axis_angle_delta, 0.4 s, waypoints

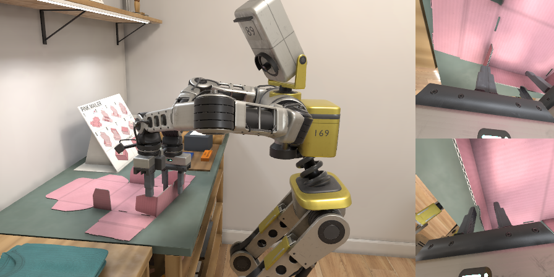R 400 100 44, 0 0 -100, 97 -24 0, 40. L 450 222 81, 2 0 -100, -18 -98 0, 0. Base. Camera 220 1199 499, 6 -97 -25, -100 -6 1

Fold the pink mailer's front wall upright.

right position: 0.2 0.0 -3.0; rotation: 0.70 0.20 0.69 0.1; gripper: 0.0
left position: 0.1 0.2 -0.3; rotation: 0.10 0.27 -0.96 3.9
base: 0.0 0.0 0.0
